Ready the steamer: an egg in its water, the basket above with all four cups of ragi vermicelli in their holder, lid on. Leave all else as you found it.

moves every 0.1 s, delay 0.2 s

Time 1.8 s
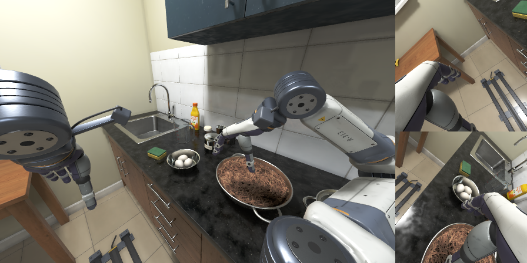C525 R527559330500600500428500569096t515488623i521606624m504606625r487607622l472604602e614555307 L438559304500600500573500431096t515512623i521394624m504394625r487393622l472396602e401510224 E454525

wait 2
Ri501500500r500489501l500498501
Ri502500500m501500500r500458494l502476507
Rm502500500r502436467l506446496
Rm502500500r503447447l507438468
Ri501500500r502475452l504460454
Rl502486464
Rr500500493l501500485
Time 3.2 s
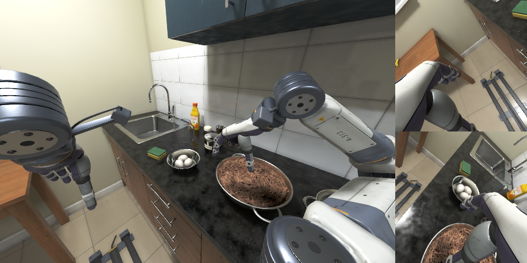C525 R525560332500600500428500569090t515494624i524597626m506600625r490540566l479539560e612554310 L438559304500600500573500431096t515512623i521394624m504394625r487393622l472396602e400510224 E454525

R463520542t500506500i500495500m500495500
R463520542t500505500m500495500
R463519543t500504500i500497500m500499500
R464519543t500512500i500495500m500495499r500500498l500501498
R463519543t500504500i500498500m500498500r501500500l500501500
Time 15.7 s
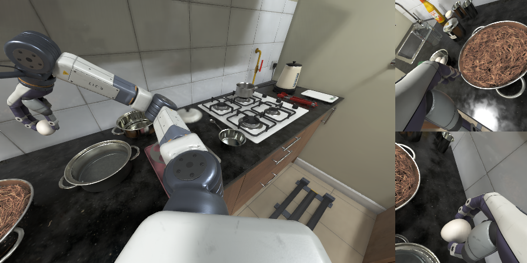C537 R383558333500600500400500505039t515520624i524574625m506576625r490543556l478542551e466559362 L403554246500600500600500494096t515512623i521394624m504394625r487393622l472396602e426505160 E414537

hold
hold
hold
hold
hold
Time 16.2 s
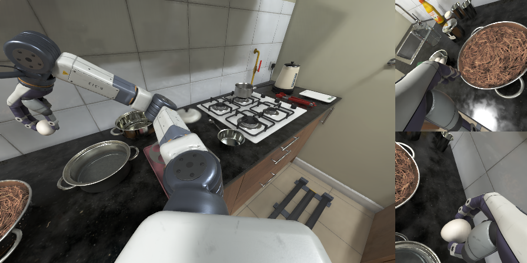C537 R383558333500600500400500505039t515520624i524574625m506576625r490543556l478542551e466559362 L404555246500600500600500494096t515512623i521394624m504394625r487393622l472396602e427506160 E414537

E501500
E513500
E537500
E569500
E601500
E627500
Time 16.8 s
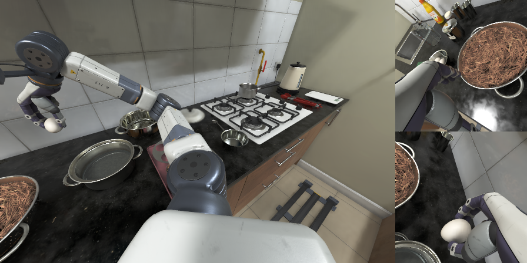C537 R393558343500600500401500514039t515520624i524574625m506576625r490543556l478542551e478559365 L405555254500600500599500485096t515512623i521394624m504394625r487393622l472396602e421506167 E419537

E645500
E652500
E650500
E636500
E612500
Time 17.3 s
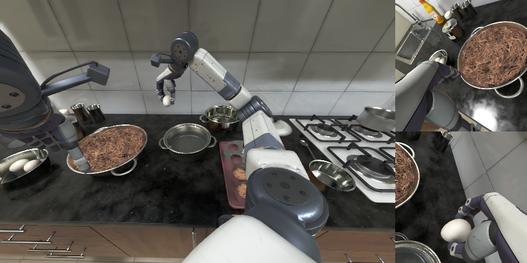C537 R496558387500600500435500576039t515520624i524574625m506576625r490543556l478542551e574559347 L447555312500600500565500424096t515512623i521394624m504394625r487393622l472396602e401505236 E460537

E581500
E547500
hold
hold
hold
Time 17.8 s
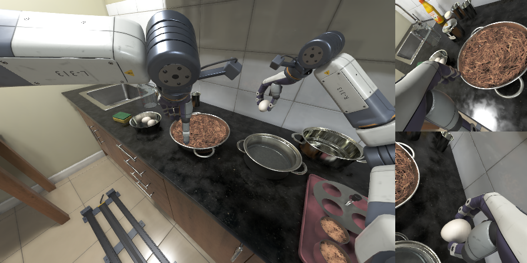C537 R572558371500600500478500598039t515520624i524574625m506576625r490543556l478542551e622559299 L493555328500600500521500402096t515512623i521394624m504394625r487393622l472396602e417505283 E488537

hold
hold
hold
R501508486t501511498i499495500m500492498
R501517472
R502524460
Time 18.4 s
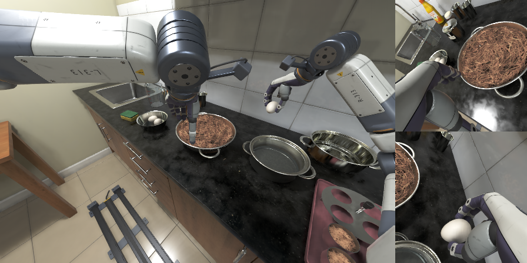C537 R575559367500600500481500598039t515520624i524574625m506575625r490543556l478542551e625559294 L495555328500600500519500402096t515512623i521394624m504394625r487393622l472396602e418505285 E490537

R503526456
R502527456
R501527457
R501523463
R502518470
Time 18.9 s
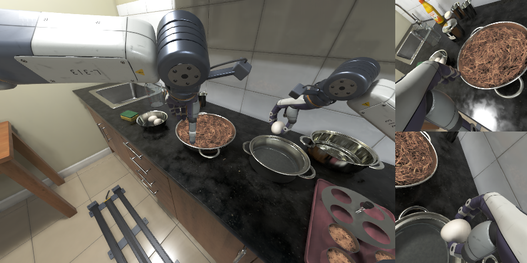C537 R576571349500600500481500598039t516520624i524573626m506575625r490543556l478542551e635559276 L495555328500600500519500402096t515512623i521394624m504394625r487393622l472396602e418506285 E490537

R501510483
hold
hold
hold
hold
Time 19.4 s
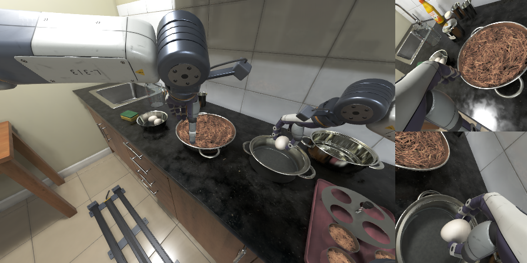C537 R577577338500600500481500598039t516520624i524573626m506575625r490543556l478542551e640552260 L495555328500600500519500402096t515512623i521394624m504394625r487393622l472396602e418506285 E490537

R502509500
R503520501
R502529502
R500533501501500501500
R500534500
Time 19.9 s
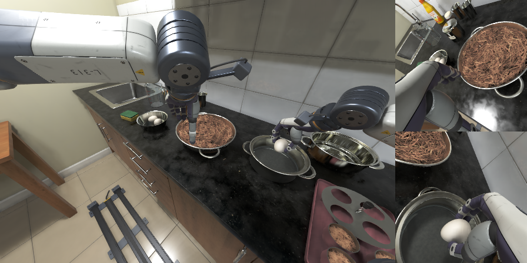C537 R578584339500600500481500598039t516520624i524573626m506575625r490543556l478542551e641551258 L495555328500600500519500402096t515512623i521394624m504394625r487393622l472396602e418505285 E490537

R500532499
R500527500
R500522500
R500516500
R500511500
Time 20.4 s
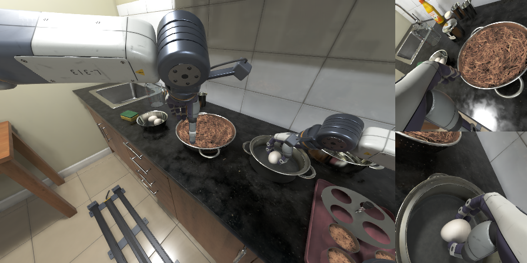C537 R578599339499600500481500598039t516520624i524573626m506575625r490543556l478542551e641549255 L495555328500600500519500402096t515512623i521394624m504394625r487393622l472396602e418505285 E490537

Rt500513498i499494499
hold
R500500500
hold
hold
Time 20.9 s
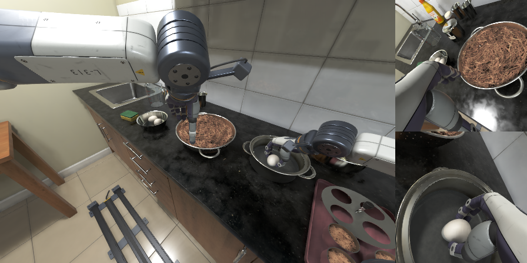C537 R578602339499600500481500598039t516520625i524573626m506575625r490543556l478542551e641549255 L495555328500600500519500402096t515512623i521394624m504394625r487393622l472396602e418505285 E490537

hold
Li501500500r500508501l500501501
Li502500500m501500500r500538496l502520507
Lm502500500r502563471l505552499
Li502500500r502555450l507563472
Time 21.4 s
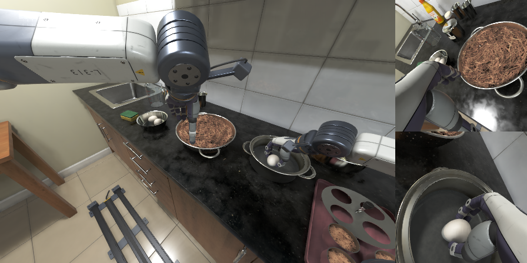C537 R578602339499600500481500598039t516520625i524573626m506575625r490543556l478542551e641549255 L495555328500600500519500402096t515512623i522395624m504394625r487405623l472400604e418505285 E490537

Lr502529450l505544452
Lr501507474
Lr501501494l500500480
Lr501500498
Rt500511498i500496499m500494499r500500501l500500501 Lr500499496l501500498
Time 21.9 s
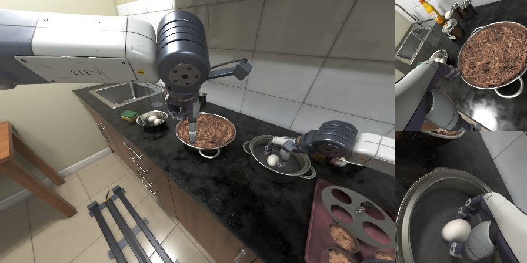C537 R578602339499600500481500598039t516520625i524573626m506575625r490543556l478542551e641549255 L495555328500600500519500402096t515512623i524395624m506394625r490460570l478462563e418505285 E490537

Rt500502500i500502500m500501500r500498503l500500503
R500499500t499492500i500509500m501508500r500498505l501498506
R500498500t499488500i500511500m501510500r500498508l501498507
Rt500487500i500510500m501509500
R500499500t500493500i500505500m500504500l501499503
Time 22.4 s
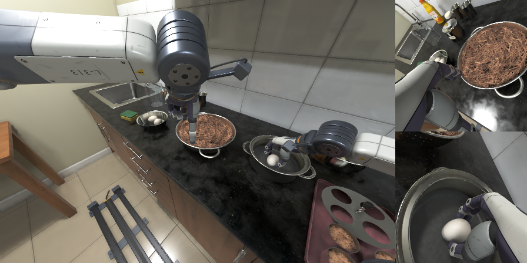C537 R578601339499600500481500598047t515517625i524578626m506580625r490541560l478540555e641549255 L495555328500600500519500402096t515512623i524395624m506394625r490460566l479461560e418505285 E490537

R500491500r500500502l500500501
R500478500l500500501
R500465500l500500501
R500456500
R500455500
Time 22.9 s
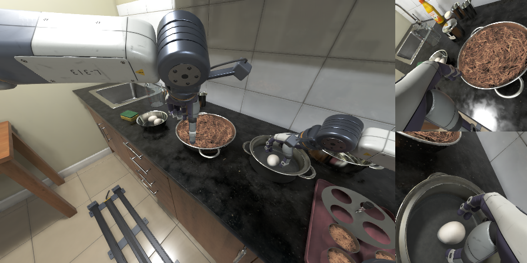C537 R578595339499600500481499598063t515508625i524585626m506586625r490540566l479539559e641549255 L495555328500600500519500402096t515512623i524395624m506394625r490460566l479461560e418505285 E490537

R500461500
R500474500
R500487500
hold
hold
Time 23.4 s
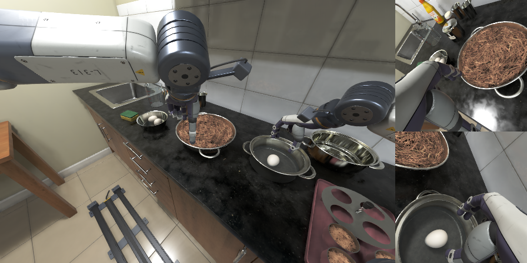C537 R578577339499600500481499598063t515508625i524585626m506586625r490540566l479539560e640551259 L495555328500600500519500402096t515512623i524395624m506394625r490460566l479461560e418505285 E490537

hold
B500500498
B500500491
B500500480
B500500469
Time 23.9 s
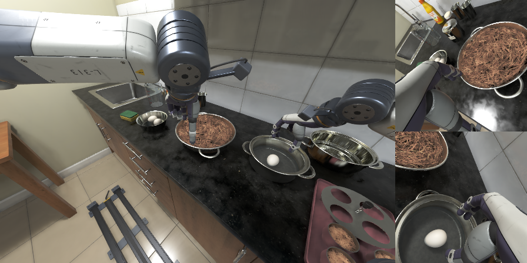C537 R578577339499600500481500598063t515508625i524585626m506586625r490540566l479539560e640551259 L495555328500600500519500402096t515512623i524395624m506394625r490460566l479461560e418505285 E490537

B500500459
B500500450
B500500443
B500500435
R500500500 B500500429
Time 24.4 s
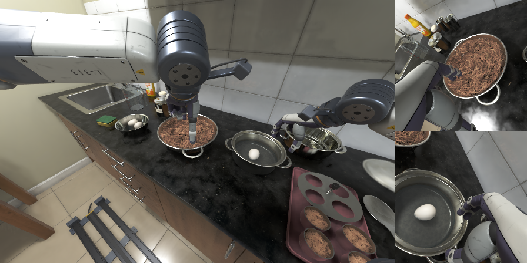C537 R578577339499600500481499598063t515508625i524585626m506586625r490540566l479539560e639551262 L495555328500600500519500402096t515512623i524395624m506394625r490460566l479461560e417505283 E490537

B500500426
B500500423
B500500421
B500500422
B500500423
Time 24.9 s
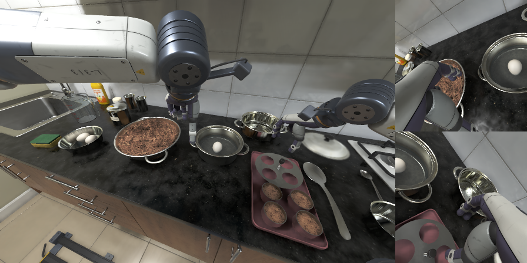C537 R578577339499600501481499598063t515508625i524585626m506586625r490540566l479539560e640551259 L495555328500600500519500402096t515512623i524395624m506394625r490460566l479461560e418505285 E490537

B500500425
B500500431
B500500437
B500500444
B500500451
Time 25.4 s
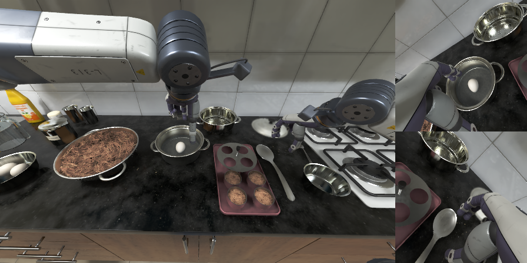C537 R578577339499600501481499598063t515508625i524585626m506586625r490540566l479539560e639551262 L495555328500600500519500402096t515512623i524395624m506394625r490460566l479461560e416505283 E490537

B500500459
B500500470
B500500481
B500500491
hold
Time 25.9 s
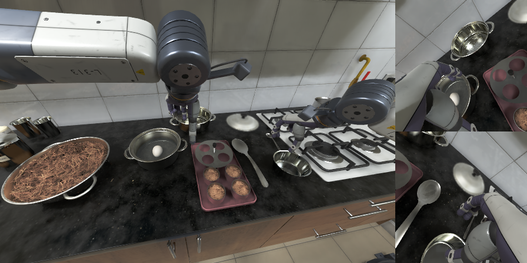C537 R578577339499600500481499598063t515508625i524585626m506586625r490540566l479539560e640551259 L495555328500600500519500402096t515512623i524395624m506394625r490460566l479461560e418505285 E490537

hold
hold
hold
R492504508497502512500t500501500i500499500m500497500 L485500504494494491500t500498501i500503501m500502500
R484507517495505523500t500511500i500489500m500488500 L469500507488488483500t500488501i500515501m500512500
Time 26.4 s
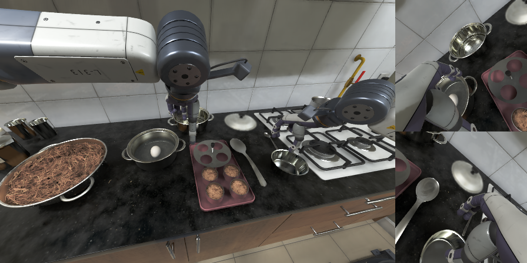C537 R578577339499600500481499598063t515508625i524585626m506586625r490540566l479539560e640551259 L495555328500600500519500402096t515512623i524395624m506394625r490460566l479461560e418505285 E490537

R479507522494507529500m500488500 L461500509485486477500t500489501
R479503523494507529500t500510500i500489500m500488500 L463500507486486476500t500486501i500511500m500512500
R482501521494508529500t500508500i500494500m500494500 L469500505487487476500t500488500i500510500m500512500
R483498521495509529500t500503500i500495500 L474500504487487476500t500487500i500511500m500512500
R483496521495509529500t500504500 L476499504488487475500t500488500i500511500m500512500
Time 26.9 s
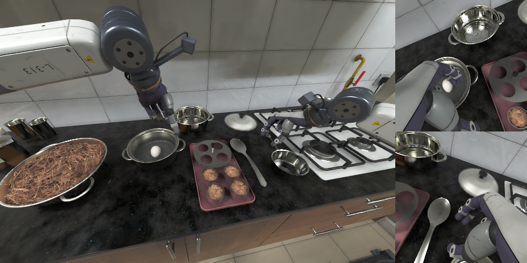C537 R568579347459591493489503599040t515518625i524574626m506572626r490540566l479539560e640553261 L482554330534593484533472410075t515499625i524410626m506407625r490460566l479461560e401515282 E490537

R483493521495509529500t500503499i500497499m500498499l500500499 L477499505489487475500t500489500i500511500m500512500
R484491521494510529500t500502500i500500499m500500499l500499500 L479498505490487475500t500490500i500510500m500512500e471525481
R486490521494510529500l501500500 L482497506490487475500t500491500i500506500m500505500e474524480
R488488521494510528500i500501500m500501500l501500500 L485496507491486474500t500498500i500504500m500505500
R488487521493510528500 L486496508491486474500t500497500
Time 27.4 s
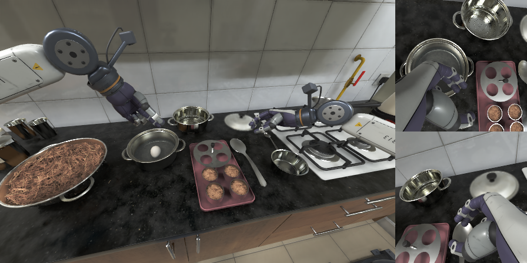C537 R557575358419558495503512599031t515524624i524570625m506570625r490540566l479539560e639556265 L472553332574564481532441426040t515481625i524427626m506426625r490460566l479461560e383530274 E490537

R488485521492510528500 L487495510492486474500t500498499i500503499m500503499
R489485520492510528500 L489494511492486474500t500490498i499506499m500505499r500500497l500499498
R491485520492510528500 L491494512492486474500t500499500i500500499m501501500r500500499l500499500
R491485520491509528500 L492494514492486475500i500498500
R492485520490509528500 L492494516492485475500r500500501l500500501
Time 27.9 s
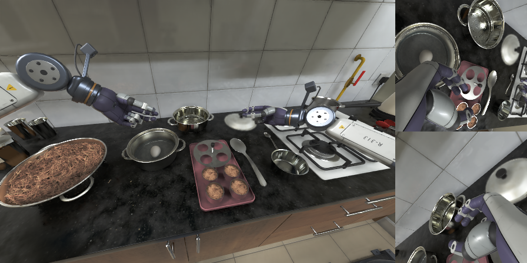C537 R550564370401508508510530595032t515523625i524570625m506571625r490540566l479539559e637562272 L466547339598517498514418444026t515473623i523433625m506432625r490460565l479461559e372545263 E490537

R492485520489508527500 L493494518493485475500m500499500r500500501e494514491
R492486520489508527500 L495495520493485475500e495512492
R491487519488508527500 L497495522492484474500
R491489519487508527500 L498497523491484475500
R491489518486507526500 L499498524491485475500
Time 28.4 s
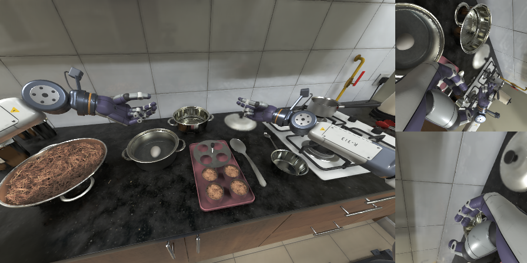C537 R546556381410464526503552585032t515523625i524570625m506571625r490540566l479539559e633567279 L463543349593475526488411456032t515477624i524430625m507430625r490460566l478461560e369552259 E490537

R490491517485506526500 L501499525491485475500
R489494517484506526500 L503501526491484475500
R488498517483506525500e488491521 L507503527490484476500
R486500517481505524500 L509504528489484476500
R484502516480505523500 L511506528488484477500
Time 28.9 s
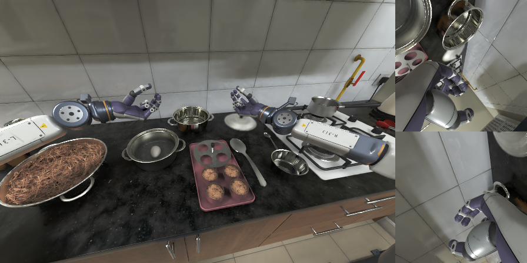C537 R542550390435440546486569571032t515523625i524570625m506571625r490540566l479539559e630560287 L462542362568448552463415463032t515477624i524430625m507430625r490460566l478461560e371554262 E490537

R483502515480505522500 L510508528488483478500e528452526
R480504514479505521500 L510511529487482478500e533465530
R479507513478505520500 L511514529486482479500
R477509512476505519500 L513515527485482480500
R477510510475505519500 L514517526484482481500
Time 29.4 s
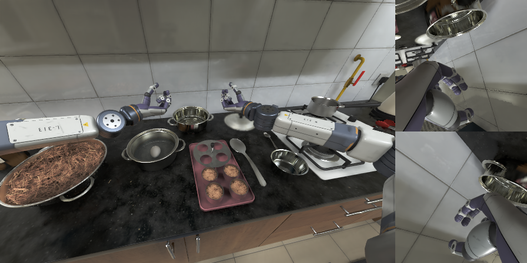C537 R533552400467443575459580543032t515523625i524570625m506571625r490540566l479539559e620555300 L466546379521443579439429465032t515477624i524430625m506430625r490460566l478461560e386533278 E490537

R478510509475505518500 L514518524483482482500
R478513509474506516500 L513519523482482482500
R479513508474506515500 L511520521480483483500
R481514507473506514500 L509520519479484483500
R484513506473506514500 L506519516478486484500e533486511
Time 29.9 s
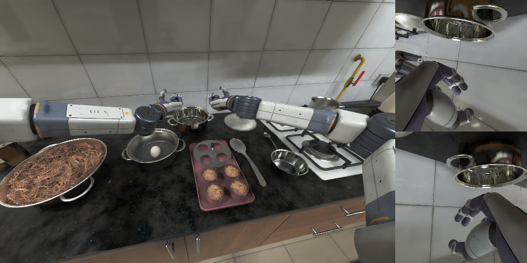C537 R524559405487471595440578516032t515523625i524570625m506571625r490540566l479539559e611549308 L470556391482465592430439463032t515477624i524430625m506430625r490460566l478461560e401528289 E490537

R485513505473507513500 L505520514476488484500
R487512505473507513500 L503520512475489484500
R488512505472507514500 L502519511475491483500e515503507
R491511505472507514500 L501518509476493482500e507511507
R493511505473507514500 L500517507477494481500
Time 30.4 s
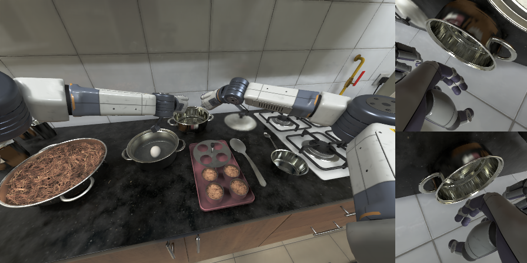C537 R516567408501521598421560488032t515523625i524570625m506571625r490540566l479539559e598540316 L472569399456516588420448470032t515477624i524430625m506430625r490460566l478461560e418522296 E490537

R495510505474507515500 L499513506478496479500
R498509505475507516500 L499511505479497478500
R500508506475507517500 L497508505480498476500
R501508507475507518500 L495505505481499475500
R503508508476507518500 L493501506484499474500
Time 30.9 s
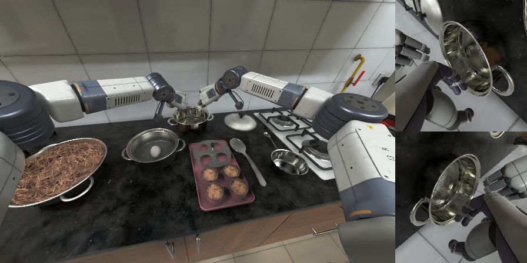C537 R514573410501560580408532478032t515523625i524570625m506571625r490540566l479539559e591542320 L472576401463558573408467479032t515477624i524430625m506430625r490460566l478461560e418529298 E490537

R505508507479506518500e488510506 L492499506487499474500
R504505504487504512500e493506504 L495499504492499483500
R503502502495502505500 L498499502
L501499500
L500500499500500500500
